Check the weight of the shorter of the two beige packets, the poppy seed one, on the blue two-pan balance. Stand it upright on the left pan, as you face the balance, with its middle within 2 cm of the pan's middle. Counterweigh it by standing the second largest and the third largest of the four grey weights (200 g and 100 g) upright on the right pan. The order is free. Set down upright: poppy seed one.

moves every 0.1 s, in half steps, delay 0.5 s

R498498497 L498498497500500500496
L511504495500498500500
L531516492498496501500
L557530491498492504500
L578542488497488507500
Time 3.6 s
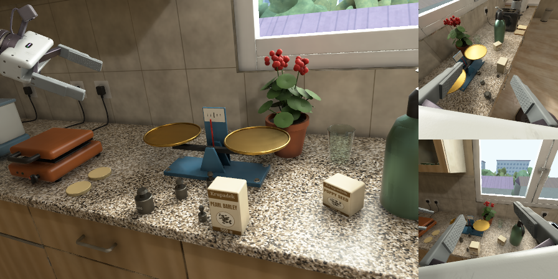C523 R509477335525507597594472478104e524501225 L437527409586550511494530405104e325521380

L578540488496486505500
L559530489497488502500
L541522492497490502500
L536518491498492504500e540472538
L537518493498492504500e539446531
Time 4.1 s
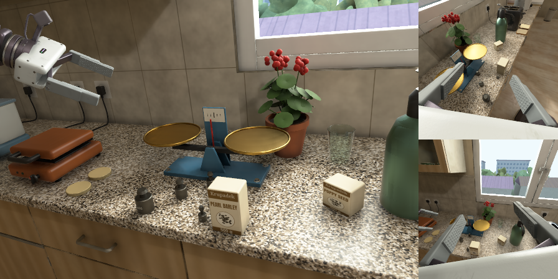C523 R508477335525507597594472478104e524500225 L445531408585552513498529404100e329520384

L546522492498492504500e549434534
L553526489495490504500e568448542
L556528489494490505500
L563530492494486505500
L577538491492482506500
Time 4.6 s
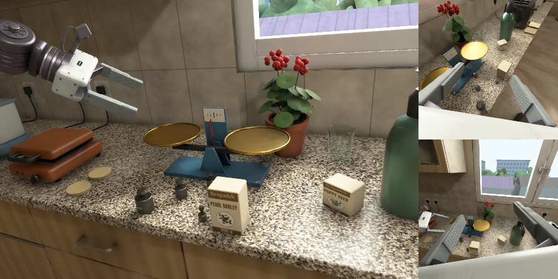C523 R508477335525507597594472478104e524500225 L459539407581555519506526404100e341514397

L589544487489480508500
L598546486487480509500e687550540
L598546486489478508500e675528517
L597544484490478510500e661502505
L595544485490478510500e646484491
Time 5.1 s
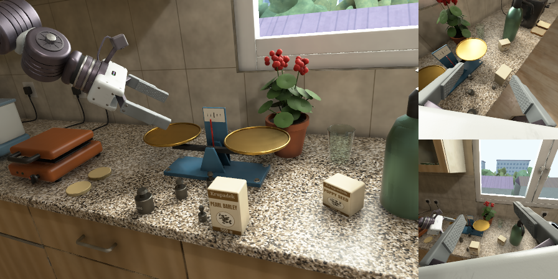C523 R509477335525507597594472478104e524500225 L474547405577559524515521403100e360506409

L595542485490480510500e632476479
L597544487489480508500e621470472
L595546488489480508500e616468466
L595544491489480508500e610474458
L595544491489482508500e604498452
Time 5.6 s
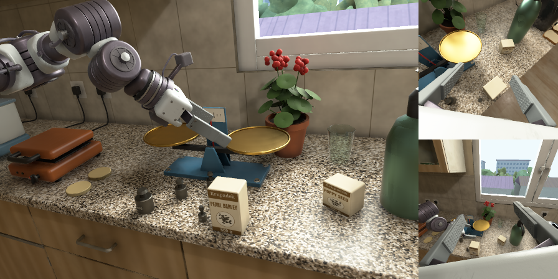C523 R509477335525507597594472478104e524500225 L502560402566569530532511406100e410514417

L596544490489484505500e599512449
L595546488491484504500
L590544492494486505500
L581540493494488505500
L568536495495492504500
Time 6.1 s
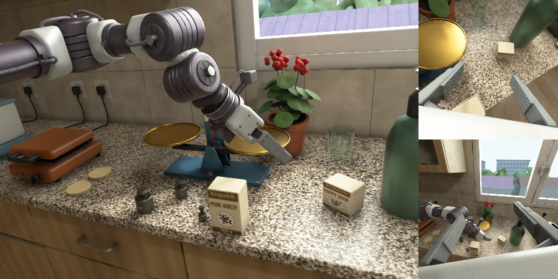C523 R509477335525507597594472478104e524500225 L525572399555576533546505412100e434508410

L552530500498496501500
L532520504500498500500
L514508505
hold
hold
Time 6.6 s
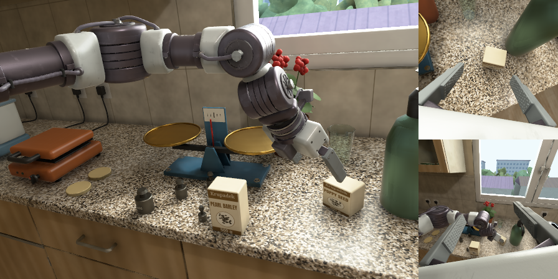C523 R509477335525507597594472478104e524499225 L549584397547582533557500418100e457513395

hold
L497498500
hold
L496498498
hold
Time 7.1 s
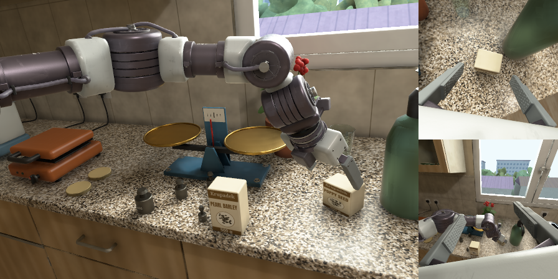C523 R509477335525507597594472478104e524499225 L555588397546582533558500419100e464516388

L496496498
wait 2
L504514505
L511530509
L518544514
L521546515499500498500
L519546516
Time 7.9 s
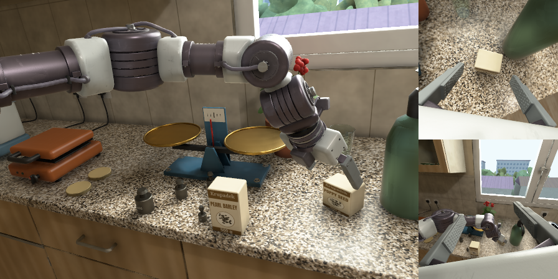C523 R509477335525507597594472478104e524499225 L555588397546582533558500419100e464515388

L518540514
L515530511
L510526507
L506520505
L505514504
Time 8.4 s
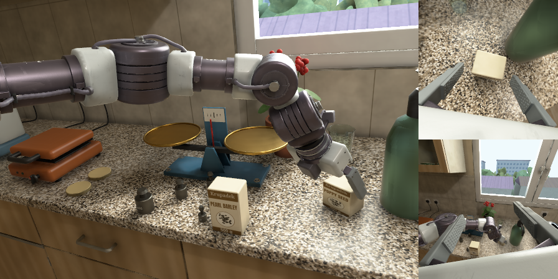C523 R509477335525507597594472478104e524499225 L559597400546582533558500419100e466520384

L501506502
hold
hold
L496498498500500500465
hold
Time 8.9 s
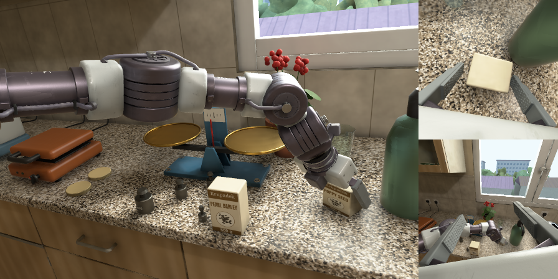C523 R509477335525507597594472478104e524499225 L563605403546582533558500419100e470526378

L496498498
hold
hold
hold
hold
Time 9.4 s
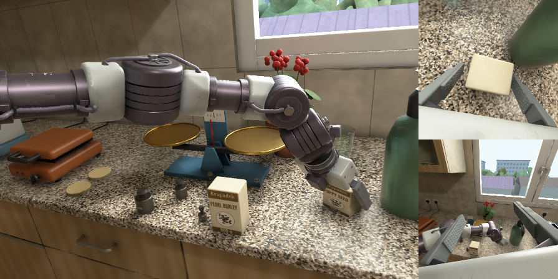C523 R509477335525507597594472478104e524499225 L564606403546582533558500419094e471527376

hold
L496496498500498500495
hold
hold
hold
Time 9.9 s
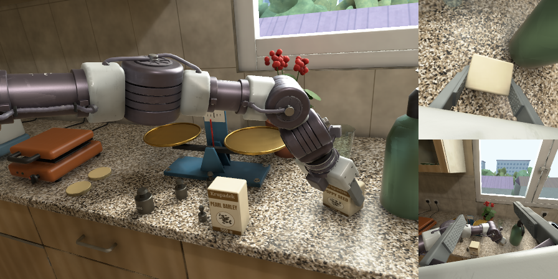C523 R509477335525507597594472478104e524499225 L564606403546582533558500419070e471527376

hold
hold
hold
L493494497
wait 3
L488482494
L480466490
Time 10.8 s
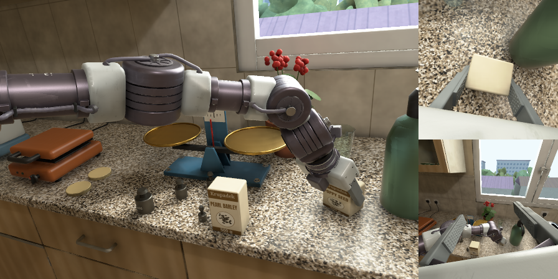C523 R509477335525507597594472478104e524499225 L564606403546582533559500419069e472527376

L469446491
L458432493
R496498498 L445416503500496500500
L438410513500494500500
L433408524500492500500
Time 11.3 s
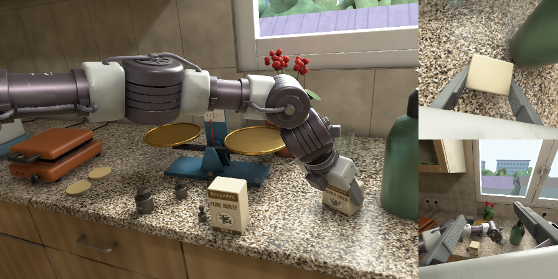C523 R509477335525507597594472478104e524499225 L563604403546582533559500419069e469525380

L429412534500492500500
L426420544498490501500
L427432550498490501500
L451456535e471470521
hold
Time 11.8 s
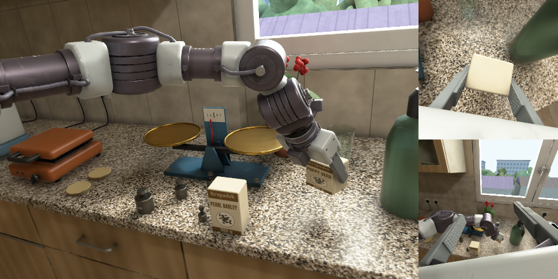C523 R509477335525507597594472478104e524500225 L552588403546582534560500420069e461516391

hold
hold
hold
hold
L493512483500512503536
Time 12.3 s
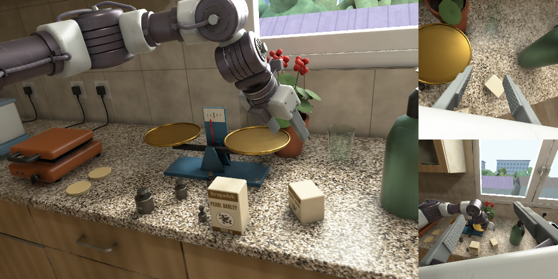C523 R509477335525507597594472478104e524500225 L536569413544582537566499425065e447506402

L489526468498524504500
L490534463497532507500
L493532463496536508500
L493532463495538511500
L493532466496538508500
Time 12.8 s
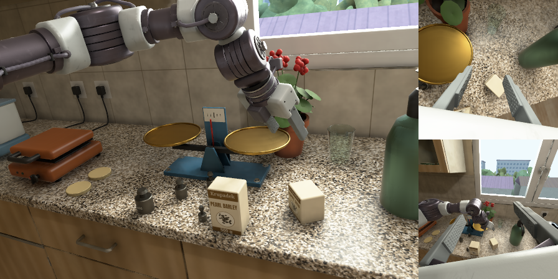C523 R509477335525507597594472478104e524500225 L536569413543582537566499425065e447505402

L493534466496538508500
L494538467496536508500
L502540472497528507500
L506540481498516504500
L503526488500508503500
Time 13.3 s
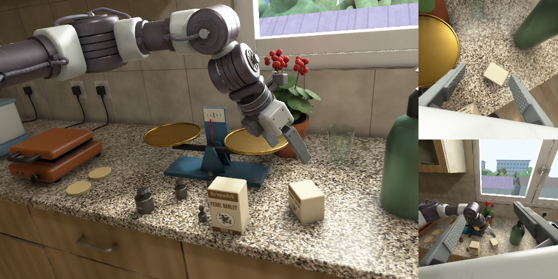C523 R509477335525507597594472478104e524500225 L534577405546586523543501410097e444509404

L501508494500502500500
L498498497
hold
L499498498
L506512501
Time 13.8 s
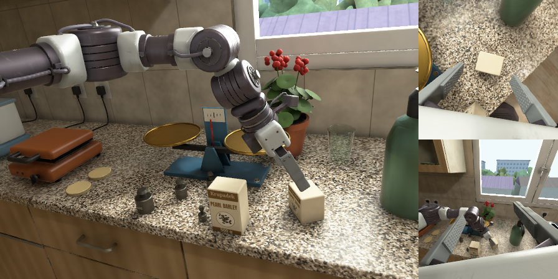C523 R509477335525507597594472478104e524500225 L534588398544589508518500402101e444514404

L514530499
L520544500500502500500
L523546501
L521544502
L520538500
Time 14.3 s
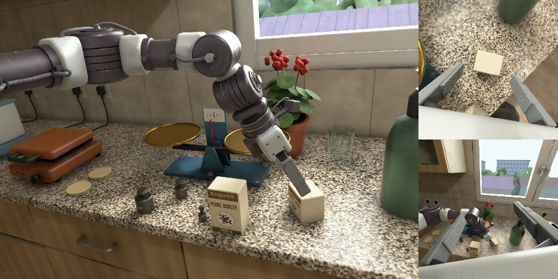C523 R509477335525507597594472478104e524500225 L535589398545589508517500401101e444514404

L516534501
L513528501
L509520499
L507514500
hold
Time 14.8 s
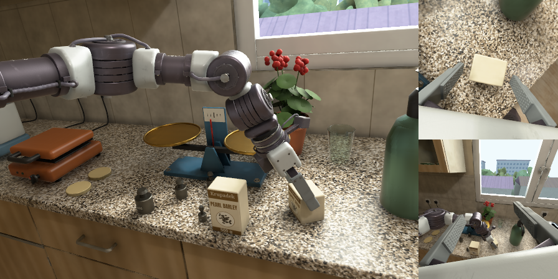C523 R509477335525507597594472478104e524500225 L541601399544589507516500401101e450521400

hold
hold
L498498497500500500464
hold
hold
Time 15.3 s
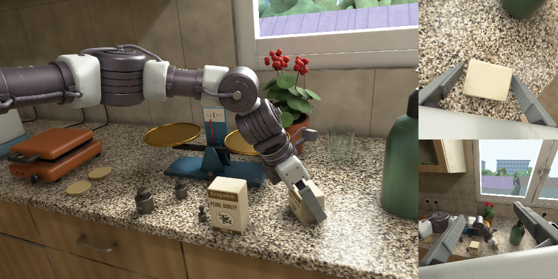C523 R509477335525507597594472478104e524500225 L544607399544589507516500401101e453524397

hold
hold
hold
hold
hold
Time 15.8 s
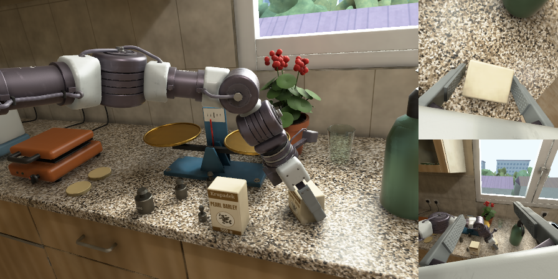C523 R509477335525507597594472478104e524500225 L544607399544589507516500401087e453524397

L498496497500500500494
hold
hold
hold
hold
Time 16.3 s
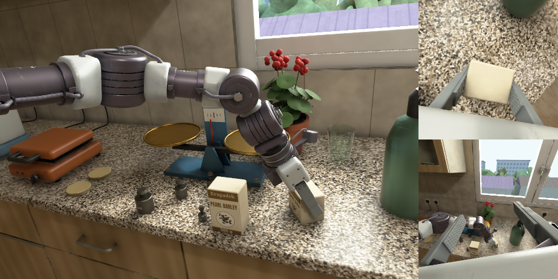C523 R509477335525507597594472478104e524500225 L544607399544589507516500401069e453524397

hold
hold
L500496497
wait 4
L490482497
L483468497
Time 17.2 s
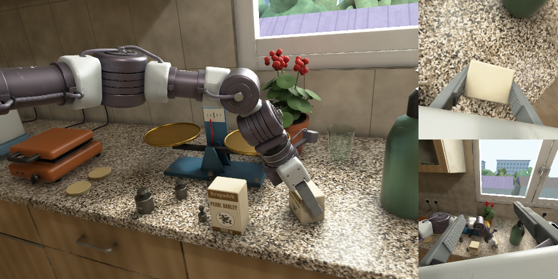C523 R509477335525507597594472478104e524500225 L544607399544589507516500401069e453524397

L473446497
L463432500499496498500
L454418504499490498500
L445410510500486500500
L441406518501484502500
L437410528501482502500e455450523
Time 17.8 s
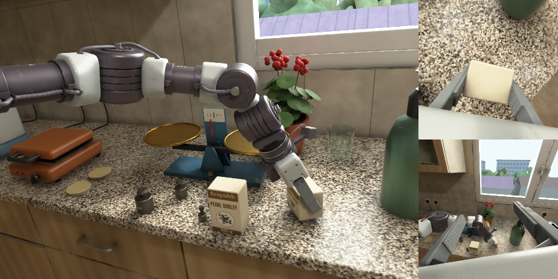C523 R509477335525507597594472478104e524500225 L542604399544589507516500401069e452523398

L434418542500478500500e450454523
L430428553498476501500e451460521
L430438563498476501500e447458519
L428444571500474500500e446462517
L426454575500474500500e442464515
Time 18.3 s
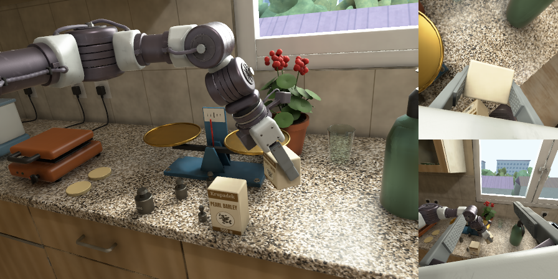C523 R509477335525507597594472478104e524500225 L530583402544589512526500403069e441513406

L426460578501474502500e448464510
L422466581501474502500e443470509
L424472579500474500500e449478507
L422478581500472500500e450486506
L422482581502474499500e453498507
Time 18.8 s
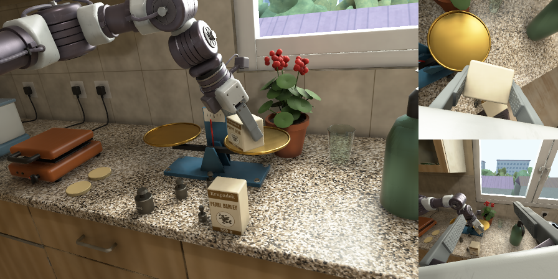C523 R509477336525507597594472478104e524500225 L511566420540589521548499412069e423500413

L422488581503474500500e457504506
L424494579501476502500e464506504
L421502579500476500500
L423508578500478500500
L426516575502480499500
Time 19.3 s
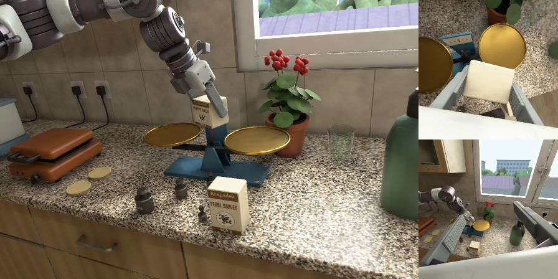C523 R509477335525507597594472478104e524500225 L493561440534589529565499424069e410495415

L435526567503484500500
L444536553503486500500
L459540539500490500500
L475538520500494500500
L487532509500496500500
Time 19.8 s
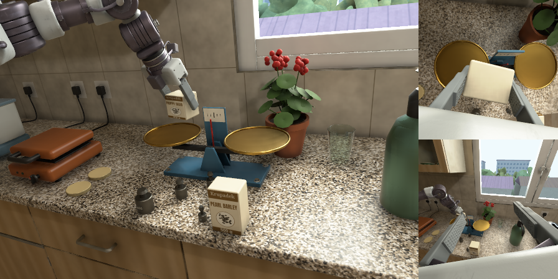C523 R509477335525507597594472478104e524500225 L472562463527589536580499441069e397499416

L494516499
L498504497
hold
hold
hold
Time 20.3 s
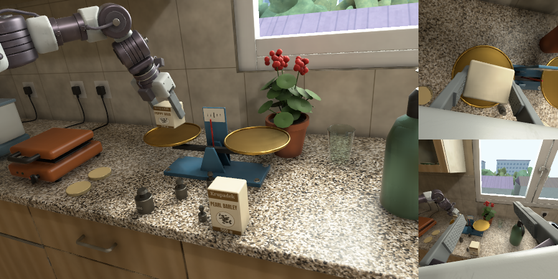C523 R509477336525507597594472478104e524500224 L463572473524589538585500447069e393503417

hold
L499496496
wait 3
L498504494
L498514494503500500500
L498518497
L498514497
L498510497
